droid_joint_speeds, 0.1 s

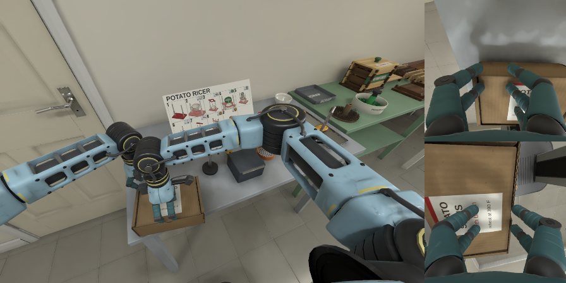R joints 85 16 -98 96 -89 81 90, 392 12 97, -11 2 -99, -98 18 12, 50, tips 19 -33 131, 19 33 131, -19 34 131, -19 -34 131. L joints 82 22 -92 83 -99 82 -38, 514 59 96, 5 -1 -100, -16 -99 0, 36, tips 19 26 131, 19 -26 131, -19 -26 131, -19 26 131. Torso joints 703. Base. Head -22 44. Camera 128 -31 607, 67 -27 -70, -37 -93 0

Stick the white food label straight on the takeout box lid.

[0.00, 0.00, -0.01, 0.13, -0.02, -0.01, 0.13, 0.50, 0.000, 0.000, 0.000, 0.000, 0.000, 0.000, 0.000, 0.000, 0.000, 0.000, 0.000, 0.000, 0.00, 0.00, 0.00, 0.01, 0.00, 0.00, 0.00, 0.68, 0.000, 0.000, 0.000, 0.000, 0.000, 0.000, 0.000, 0.000, 0.000, 0.000, 0.000, 0.000, 0.000, 0.000, 0.000, 0.00, 0.00, 0.00]
